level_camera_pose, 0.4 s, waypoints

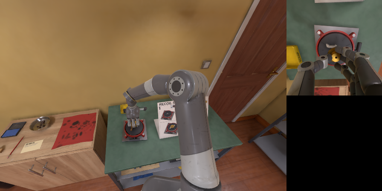R -75 734 515, 0 100 0, 9 0 -100, 22, tips 0 -18 174, 30 10 175, 0 27 180, -30 12 175. Base. Camera 851, 0 66 75, 100 0 0
R481684379500600500509500400022t500500500i500500500m500500500r500500500 B500500500

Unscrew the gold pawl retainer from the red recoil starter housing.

R481682379500600500509500400007t500511497i500501500m500480493
